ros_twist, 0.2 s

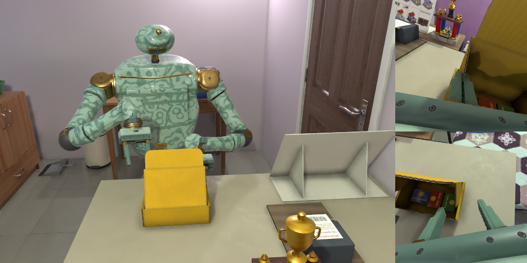R 511 -81 976, 61 10 -79, 31 -95 12, 64. L 557 142 902, 96 3 -26, 4 -100 5, 2. Base. Camera 1552 5 1490, -92 11 -37, 13 99 -2

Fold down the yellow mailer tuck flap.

right_twist: {linear: {x: 0.006, y: -0.024, z: 0.042}, angular: {x: -0.24, y: 0.25, z: 0.57}}
right_gripper: {position: 0.064}
left_twist: {linear: {x: 0.000, y: 0.000, z: 0.000}, angular: {x: 0.00, y: 0.00, z: 0.00}}
left_gripper: {position: 0.000}
cmd_vel: {linear: {x: 0.000, y: 0.000}, angular: {z: 0.00}}
